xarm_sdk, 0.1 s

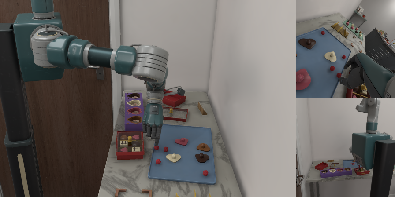R 425 -203 54, -1 -1 -100, -34 -94 1, 17, tips 15 25 124, 15 69 126, 6 44 74, -10 40 66, -21 39 60. Base. Camera 97 -1210 716, 25 87 -42, 96 -27 1
arm.set_servo_cartesian([424.6, -202.6, 54.0, 179.4, 0.2, -20.0])
arm.set_gripper_position(150)
arm.move_thumb(15.2, 24.5, 124.5)
arm.move_index(15.4, 69.3, 125.8)
arm.move_middle(6.1, 43.5, 74.3)
arm.move_ring(-9.8, 40.3, 66.3)
arm.move_little(-21.4, 39.2, 59.6)
base.move(0.0, 0.0, 0.0)

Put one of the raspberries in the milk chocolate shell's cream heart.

arm.set_servo_cartesian([424.9, -202.0, 50.3, 179.4, 0.2, -20.1])
arm.move_thumb(15.3, 24.4, 124.5)
arm.move_index(15.3, 69.2, 125.8)
arm.move_middle(5.9, 43.9, 73.9)
arm.move_ring(-9.9, 40.9, 65.8)
arm.move_little(-21.0, 38.5, 59.8)
base.move(0.0, -0.1, 0.0)
